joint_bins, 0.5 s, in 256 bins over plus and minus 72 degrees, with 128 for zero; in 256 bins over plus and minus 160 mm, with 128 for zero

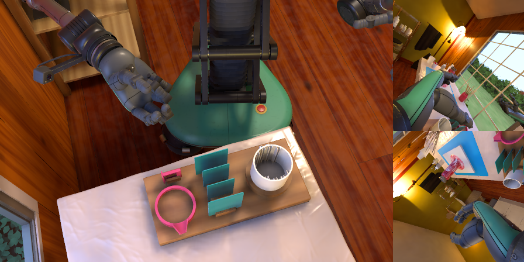R joints 53 68 -32 118 -88 18 -10, 583 -167 1206, 55 54 63, 47 42 -78, 29, tips 15 24 124, 24 67 126, 6 68 126, -10 40 66, -22 39 60. L joints 11 21 31 142 74 -66 59, 439 216 1142, 35 -93 -14, -93 -33 -17, 96, tips 15 12 123, 21 -106 124, 4 -106 125, -13 -107 122, -28 -104 102. Torso joints 216. Camera 880 -88 1716, -44 -3 -90, 0 100 -3

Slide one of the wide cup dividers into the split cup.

138 122 97 128 148 85 144 40 128 131 127 128 125 127 128 125 127 128 128 127 128 128 127 128 128 128 128 128 128 128 255 128 128 128 128 128 128 128 128 128 128 128 128 128 128 128 129
